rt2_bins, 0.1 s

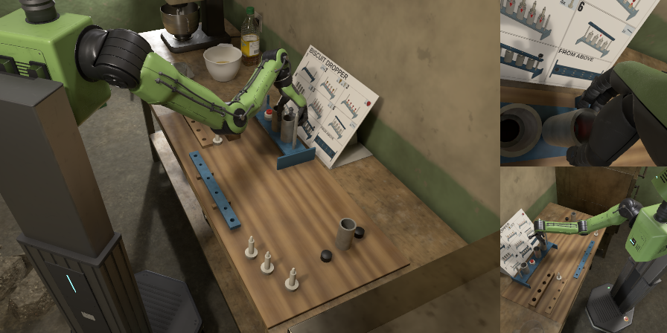R 518 -451 154, -20 19 -96, 18 -96 -23, 45, tips 13 18 124, 24 79 125, 6 77 126, -10 41 65. Base. Camera -622 -697 969, 71 24 -66, 32 -95 0

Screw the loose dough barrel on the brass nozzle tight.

0 128 128 128 127 134 158 116 128 127 128 128 128 128 128 129 128 128 128 128 128 128 128
